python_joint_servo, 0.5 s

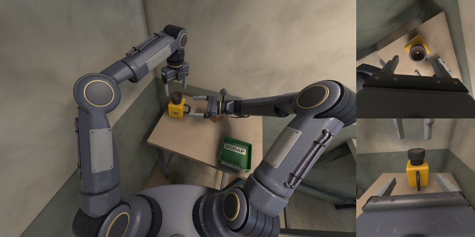R joints 18 37 6 101 68 62 43, 520 -98 909, 26 94 -21, 96 -27 0, 110. L joints -20 51 28 49 -37 98 -107, 546 -7 1001, 0 0 -100, 55 -84 0, 90. Torso joints 401. Base. Camera 49 -3 1408, 62 -2 -79, -3 -100 0
right.servo_j([0.322, 0.638, 0.110, 1.767, 1.184, 1.082, 0.742])
right.gripper.move(0.110)
left.servo_j([-0.346, 0.883, 0.488, 0.848, -0.645, 1.704, -1.863])
left.gripper.move(0.090)
torso.move(0.401)
base.move(0.000, 0.000, 0.000)

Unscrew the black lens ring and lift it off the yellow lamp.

right.servo_j([0.264, 0.717, 0.143, 1.749, 1.256, 0.975, 0.699])
right.gripper.move(0.096)
left.servo_j([-0.315, 0.903, 0.482, 0.921, -0.645, 1.613, -1.846])
left.gripper.move(0.076)
base.move(0.000, 0.000, 0.001)
